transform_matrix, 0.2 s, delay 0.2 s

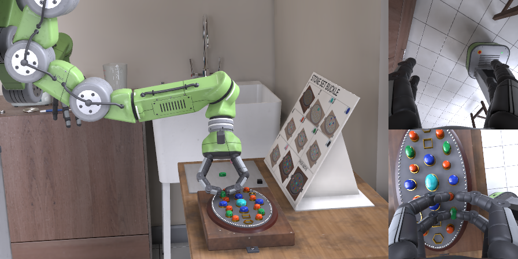R 357 -476 51, -21 -37 -91, -87 50 0, 7, tips 18 -12 131, 18 11 131, -18 12 131, -18 -12 130. L 277 427 87, 0 0 -100, 0 -100 0, 126, tips 18 74 147, 18 -74 147, -18 -74 147, -18 74 147. Base. Camera -367 -1688 541, 46 86 -23, 87 -48 -4
right matrix: -0.451 -0.867 -0.214 0.357 -0.786 0.499 -0.366 -0.476 0.424 0.003 -0.906 0.051; gripper: 0.007; thumb: 0.018 -0.012 0.131; index: 0.018 0.011 0.131; middle: -0.018 0.012 0.131; ring: -0.018 -0.012 0.130
left matrix: 1.000 0.000 -0.002 0.277 0.000 -1.000 0.001 0.427 -0.002 -0.001 -1.000 0.087; gripper: 0.126; thumb: 0.018 0.074 0.147; index: 0.018 -0.074 0.147; middle: -0.018 -0.074 0.147; ring: -0.018 0.074 0.147
base: 0.000 0.000 0.000

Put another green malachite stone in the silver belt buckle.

right matrix: -0.449 -0.867 -0.216 0.357 -0.786 0.498 -0.365 -0.476 0.424 0.006 -0.906 0.048; gripper: 0.022; thumb: 0.018 -0.019 0.131; index: 0.018 0.019 0.131; middle: -0.018 0.016 0.129; ring: -0.018 -0.016 0.129
left matrix: 1.000 0.000 -0.002 0.277 0.000 -1.000 0.002 0.426 -0.002 -0.002 -1.000 0.087
